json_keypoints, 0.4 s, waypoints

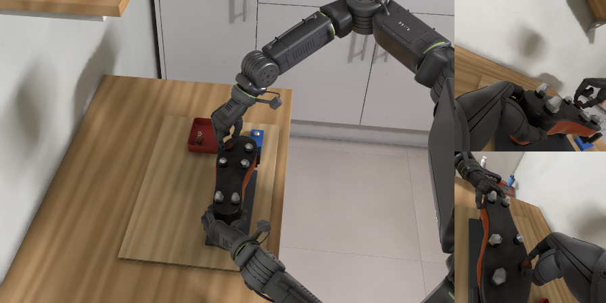R 556 -236 152, -1 -1 -100, 76 64 -2, 5, tips 11 26 104, 14 51 105, 5 37 56, -8 34 50, -18 33 45. L 532 -58 107, -1 -97 -26, -100 1 0, 59, tips 13 -5 105, 17 -77 106, 3 -76 106, -11 -75 102, -23 -73 92. Base. Camera 408 816 1118, 10 -72 -68, -99 -14 0
{"right": {"points": [557.6, -234.7, 272.1, 546.5, -243.8, 152.3, 565.6, -227.7, 151.9], "thumb": [10.9, 26.4, 104.2], "index": [13.7, 51.3, 105.1], "middle": [5.2, 36.6, 55.5], "ring": [-8.0, 33.9, 49.7], "little": [-17.9, 33.2, 45.0]}, "left": {"points": [533.0, 57.7, 138.0, 492.5, -57.9, 107.0, 571.8, -58.5, 106.9], "thumb": [13.1, -4.7, 104.7], "index": [17.3, -77.0, 105.9], "middle": [3.1, -76.1, 105.5], "ring": [-10.5, -74.6, 102.4], "little": [-23.2, -72.7, 92.4]}, "base": [0.0, 0.0, 0.000]}

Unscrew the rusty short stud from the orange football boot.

{"right": {"points": [557.8, -236.9, 272.3, 557.4, -246.8, 152.3, 556.4, -226.8, 152.3], "thumb": [14.7, 38.1, 100.9], "index": [15.0, 39.4, 101.3], "middle": [5.3, 37.6, 53.1], "ring": [-8.0, 34.9, 47.4], "little": [-17.9, 34.5, 43.5]}, "left": {"points": [533.1, 57.2, 137.9, 500.2, -58.5, 107.0, 564.5, -58.9, 106.9], "thumb": [14.4, -36.5, 99.6], "index": [17.1, -61.6, 106.0], "middle": [3.3, -66.6, 104.6], "ring": [-9.8, -70.4, 102.3], "little": [-23.6, -73.7, 91.6]}, "base": [0.1, 0.0, 0.000]}
